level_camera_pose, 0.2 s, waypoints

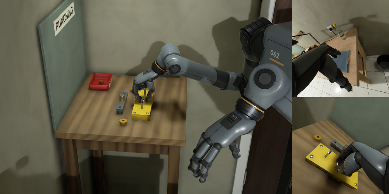R -11 778 1333, -1 100 -1, -99 -1 11, 11, tips 17 31 123, 25 58 125, 6 59 125, -13 42 57. L 164 568 680, 0 100 0, 90 0 44, 96, tips 17 13 122, 29 -106 123, 6 -107 125, -18 -107 121. Base. Camera 822, 0 50 87, 100 0 0
R497695583499600499401499511011t500500500i500500500m500500500r500500500 L541642420500600500590500544096t500500500i500500500m500500500r500500500 B500500500

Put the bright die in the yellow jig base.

R497695583499600499401499511000t501504499i500498499m500498499r500501500
